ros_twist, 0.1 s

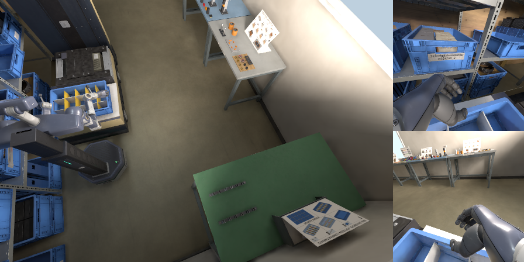R 607 -289 694, 68 0 -73, 0 -100 0, 36, tips 15 21 124, 21 72 125, 4 72 125, -12 72 122, -28 75 109. L 607 296 695, 68 0 -73, 0 -100 0, 36, tips 15 -21 124, 21 -72 125, 4 -72 126, -13 -73 122, -28 -74 109. Base. Camera -745 -803 2326, 35 -19 -92, -30 -95 8

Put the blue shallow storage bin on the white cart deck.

right_twist: {linear: {x: -0.166, y: 0.002, z: 0.069}, angular: {x: 0.00, y: 0.00, z: 0.00}}
right_gripper: {position: 0.036}
right_thumb: {thumb_x: 0.000, thumb_y: 0.000, thumb_z: 0.000}
right_index: {index_x: 0.000, index_y: 0.000, index_z: 0.000}
right_middle: {middle_x: 0.000, middle_y: 0.000, middle_z: 0.000}
right_ring: {ring_x: 0.000, ring_y: 0.000, ring_z: 0.000}
right_little: {little_x: 0.000, little_y: 0.000, little_z: 0.000}
left_twist: {linear: {x: -0.166, y: -0.001, z: 0.069}, angular: {x: 0.00, y: 0.00, z: 0.00}}
left_gripper: {position: 0.036}
left_thumb: {thumb_x: 0.000, thumb_y: 0.000, thumb_z: 0.000}
left_index: {index_x: 0.000, index_y: 0.000, index_z: 0.000}
left_middle: {middle_x: 0.000, middle_y: 0.000, middle_z: 0.000}
left_ring: {ring_x: 0.000, ring_y: 0.000, ring_z: 0.000}
left_little: {little_x: 0.000, little_y: 0.000, little_z: 0.000}
cmd_vel: {linear: {x: 0.000, y: 0.000}, angular: {z: 0.00}}
